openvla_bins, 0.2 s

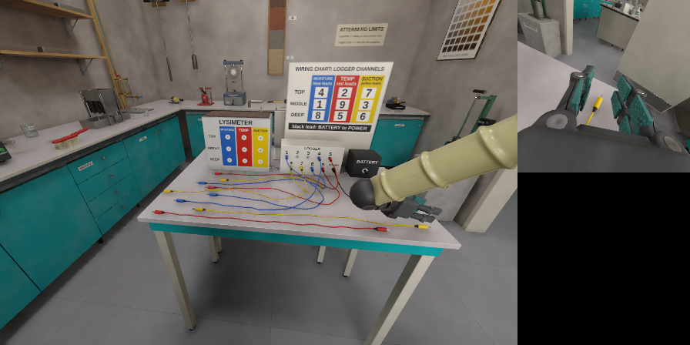R 517 115 614, 93 23 28, 14 46 -88, 40. Base. Camera 1318, 0 -88 -47

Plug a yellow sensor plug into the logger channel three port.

132 134 130 128 128 128 92 128 128 128
